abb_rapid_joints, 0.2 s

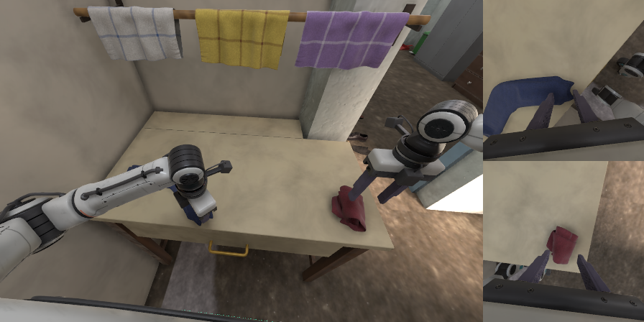R joints 90 62 -99 105 88 -81 -137, 444 -320 887, 0 1 -100, 0 -100 -1, 71. L joints 44 34 -62 118 48 -108 21, 386 160 818, 10 10 -99, -72 -68 -14, 48. Torso joints 372. Base. Head 6 49. Camera 148 8 1339, 66 7 -75, 10 -100 0
T_ROB_R: MoveAbsJ [90.2,62.4,-99.5,104.7,87.8,-80.7,-137.3], vmax, fine, tool0;
T_ROB_R: g_MoveTo 70.6;
T_ROB_L: MoveAbsJ [43.6,34.4,-61.6,117.6,48.0,-107.5,20.5], vmax, fine, tool0;
T_ROB_L: g_MoveTo 48.1;
Set_torso [372.4];
Set_base [0.0,0.0,0.0];
Set_head [5.7,48.7];

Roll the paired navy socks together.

T_ROB_R: MoveAbsJ [90.0,62.4,-99.6,104.6,87.7,-80.5,-137.3], vmax, fine, tool0;
T_ROB_L: MoveAbsJ [44.6,35.7,-64.6,116.4,48.4,-103.8,20.9], vmax, fine, tool0;
Set_torso [374.1];
Set_base [0.1,0.0,0.0];
